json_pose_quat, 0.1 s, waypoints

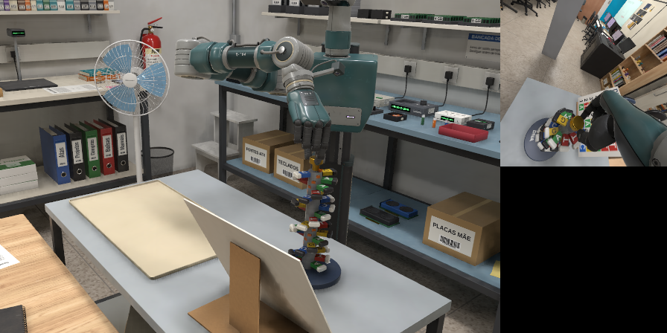R 575 2 1131, 1 0 -100, 85 52 1, 9, tips 10 31 123, 15 65 125, 7 44 69, -10 42 62, -22 41 56. Base. Camera 1581 107 1457, -92 -22 -33, -24 97 2
{"arm": {"position": [0.575, 0.002, 1.131], "rotation": [0.003, 0.489, 0.872, 0.001], "gripper": 0.009, "thumb": [0.010, 0.031, 0.123], "index": [0.015, 0.065, 0.125], "middle": [0.007, 0.044, 0.069], "ring": [-0.010, 0.042, 0.062], "little": [-0.022, 0.041, 0.056]}, "base": [0.000, 0.000, 0.000]}

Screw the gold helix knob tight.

{"arm": {"position": [0.573, 0.005, 1.132], "rotation": [0.002, 0.489, 0.872, 0.000], "gripper": 0.014, "thumb": [0.015, 0.024, 0.123], "index": [0.014, 0.070, 0.125], "middle": [0.007, 0.044, 0.068], "ring": [-0.010, 0.042, 0.061], "little": [-0.021, 0.041, 0.055]}}
